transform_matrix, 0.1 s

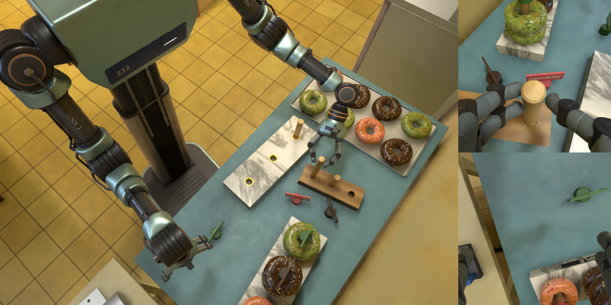R 499 -228 228, 0 0 -100, 0 100 0, 126, tips 0 -75 146, 12 74 147, -12 74 147. L 522 311 167, 34 -66 -67, -89 -46 0, 22, tips 0 20 145, 12 -19 147, -12 -19 147. Base. Camera 694 -202 1190, -35 26 -90, 65 76 -3
right matrix: -1.000 0.000 -0.002 0.499 0.000 1.000 0.000 -0.228 0.002 0.000 -1.000 0.228; gripper: 0.126; thumb: 0.000 -0.075 0.146; index: 0.012 0.074 0.147; middle: -0.012 0.074 0.147
left matrix: 0.308 -0.889 0.339 0.522 -0.596 -0.458 -0.660 0.311 0.741 0.001 -0.671 0.167; gripper: 0.022; thumb: 0.000 0.020 0.145; index: 0.012 -0.019 0.147; middle: -0.012 -0.019 0.147
base: 0.000 0.000 0.000

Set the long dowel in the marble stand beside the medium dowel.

left matrix: 0.308 -0.889 0.338 0.522 -0.596 -0.458 -0.660 0.311 0.741 0.001 -0.671 0.167; gripper: 0.014; thumb: 0.000 0.016 0.145; index: 0.012 -0.014 0.147; middle: -0.012 -0.014 0.147
